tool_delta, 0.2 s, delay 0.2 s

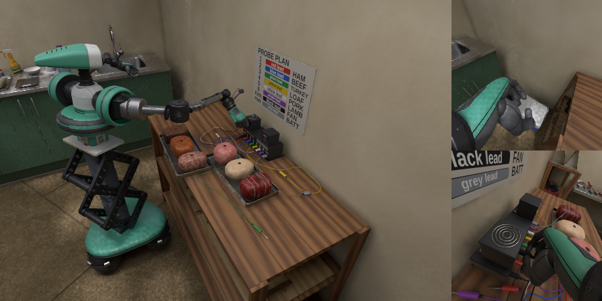R 109 795 1373, 31 94 16, 48 -1 -88, 0, tips 17 36 105, 19 57 108, 7 45 62, -10 43 56, -22 42 51. L -628 661 1849, 57 81 -15, -21 -3 -98, 11, tips 18 -29 106, 17 -66 108, 6 -44 74, -10 -40 66, -22 -40 59. Base. Camera 905, 0 57 82, 100 0 0

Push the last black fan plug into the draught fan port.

R501499497500500500500t500499500i500500500m500501499r499501499l500500500 L500500500500500500501i500500500m500500500r500500500l500500500 B500500500
